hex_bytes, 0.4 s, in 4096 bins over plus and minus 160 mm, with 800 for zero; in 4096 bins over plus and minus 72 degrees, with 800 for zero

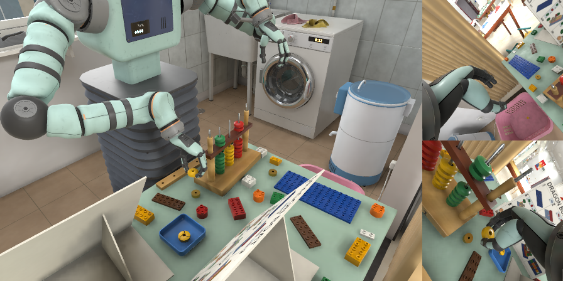R -63 505 608, -4 99 -11, 88 -2 -48, 24, tips 13 20 104, 20 56 105, 5 57 105. L 179 283 857, 0 100 0, -76 0 65, 44, tips 13 -11 104, 20 -67 105, 6 -68 105. Base. Camera 1320, -1 55 83, 100 3 0

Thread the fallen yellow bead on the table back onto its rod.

8389DA3EF7F78057CCE3B8008008008008008008008008008028037FC80080080074E800800800800800800800800800800800800
